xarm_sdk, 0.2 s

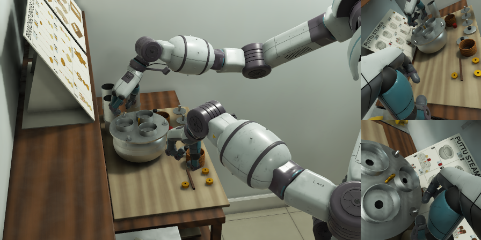R 867 -107 149, 22 -13 -97, 52 85 0, 17, tips 24 32 134, 25 84 136, 8 54 92. L 594 279 206, 0 0 -100, -74 67 0, 18, tips 24 -32 133, 25 -85 135, 9 -55 93. Base. Camera 451 1608 1174, 10 -85 -52, -99 -12 1
right.set_servo_cartesian([866.8, -106.9, 148.6, -179.9, 14.9, 148.6])
right.set_gripper_position(118)
right.move_thumb(24.2, 32.1, 133.5)
right.move_index(25.4, 84.1, 135.6)
right.move_middle(8.4, 54.1, 92.3)
left.set_servo_cartesian([594.4, 279.3, 206.0, -179.9, 0.1, -131.9])
left.set_gripper_position(127)
left.move_thumb(24.3, -31.6, 133.4)
left.move_index(25.4, -84.9, 135.0)
left.move_middle(8.7, -54.6, 93.1)
base.move(0.0, 0.0, 0.0)

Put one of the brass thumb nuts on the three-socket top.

right.set_servo_cartesian([866.8, -106.9, 172.6, -179.9, 14.8, 148.6])
right.set_gripper_position(120)
right.move_thumb(24.2, 32.0, 133.5)
right.move_index(25.4, 85.1, 135.6)
right.move_middle(8.4, 54.0, 92.0)
left.set_servo_cartesian([594.1, 279.5, 205.7, -180.0, 0.1, -131.9])
left.set_gripper_position(131)
left.move_thumb(24.5, -32.2, 134.1)
left.move_index(25.0, -85.6, 135.1)
left.move_middle(8.7, -54.6, 93.2)
base.move(0.0, 0.1, 0.0)
